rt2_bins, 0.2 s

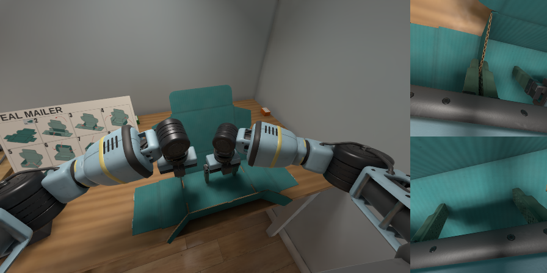R 513 -119 815, 1 0 -100, 16 -99 0, 105. L 503 34 880, 18 2 -98, 14 -99 0, 3. Base. Head -8 42. Camera 192 -11 1325, 74 -10 -67, -14 -99 0

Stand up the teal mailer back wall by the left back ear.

0 128 128 128 128 128 128 12 118 127 119 128 121 126 246 128 128 128 128 128
